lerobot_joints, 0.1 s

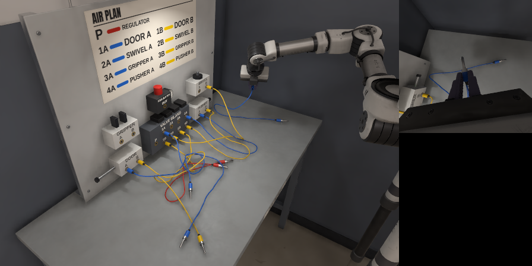R joints 72 110 -97 106 -104 84 102, 746 -270 1029, 21 -49 -85, -92 -40 1, 12. Torso joints 682. Base. Camera 288 804 1576, 47 -67 -57, -82 -57 0
{"j1.pos": 72.2, "j2.pos": 110.0, "j3.pos": -97.1, "j4.pos": 105.8, "j5.pos": -104.3, "j6.pos": 83.9, "j7.pos": 102.0, "grip.pos": 11, "t1.pos": 681.5, "forward.pos": 0.0, "left.pos": 0.0, "turn_left.pos": 0.0}

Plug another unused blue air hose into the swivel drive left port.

{"j1.pos": 72.1, "j2.pos": 107.3, "j3.pos": -92.4, "j4.pos": 108.5, "j5.pos": -106.7, "j6.pos": 80.7, "j7.pos": 89.8, "grip.pos": 0, "t1.pos": 680.8, "forward.pos": 0.1, "left.pos": 0.0, "turn_left.pos": 0.0}
